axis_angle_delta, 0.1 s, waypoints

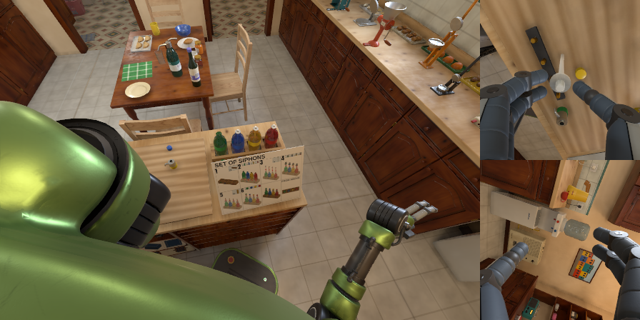R 514 -435 300, 64 -73 -24, 42 7 90, 80, tips 0 -49 146, 12 48 147, -12 48 147. L 93 722 187, -4 -1 -100, 98 22 -4, 30, tips 0 24 145, 12 -23 146, -12 -23 147. Base. Camera 93 33 934, 47 24 -85, 45 -89 0

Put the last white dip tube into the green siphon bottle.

right position: 0.0 0.0 0.0; rotation: 0.52 -0.68 0.53 0.5; gripper: 8.0; thumb: 0.0 0.1 0.0; index: 0.0 0.1 0.0; middle: 0.0 0.1 0.0
left position: 0.0 0.0 0.0; gripper: 2.8; thumb: 0.0 -0.2 0.0; index: 0.0 0.2 0.0; middle: 0.0 0.3 0.0
base: 0.0 0.0 -0.1
